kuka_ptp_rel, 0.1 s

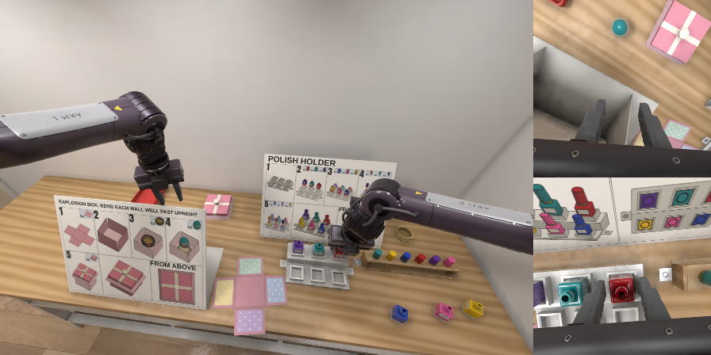R joints 70 65 -91 112 -67 -27 146, 454 -290 81, 24 -6 -97, -26 -97 -1, 40. L joints 110 22 -127 67 -70 28 144, 610 205 214, 0 0 -100, 17 -99 0, 40. Torso joints 780. Base. Camera 140 -13 697, 73 -11 -68, -14 -99 0

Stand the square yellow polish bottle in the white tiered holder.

R: PTP_REL {A1 1.39, A2 1.36, A3 1.31, A4 -1.38, A5 -2.87, A6 4.35, A7 -1.71}
L: PTP_REL {A1 -0.02, A2 -0.06, A3 -0.01, A4 -0.08, A5 -0.01, A6 0.03, A7 -0.01}
